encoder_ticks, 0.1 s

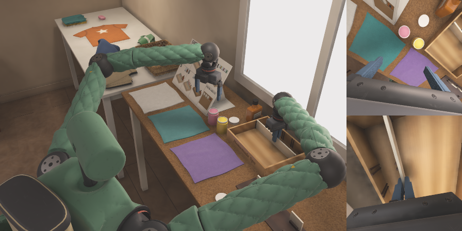R joints 114 36 -120 84 111 -77 158, 901 -236 47, 0 1 -100, -90 45 0, 5. L joints 112 32 -93 92 109 -98 61, 797 82 230, 0 0 -100, 0 -100 0, 110. Torso joints 487. Base. Camera -282 -662 1057, 60 54 -59, 65 -76 -4
3345,2455,687,3005,3310,1170,3840,5,3328,2411,985,3096,3287,938,2741,110,487,0,0,2048

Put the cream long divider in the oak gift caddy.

3342,2455,687,3005,3308,1172,3843,0,3328,2410,985,3095,3287,938,2741,110,487,0,0,2048
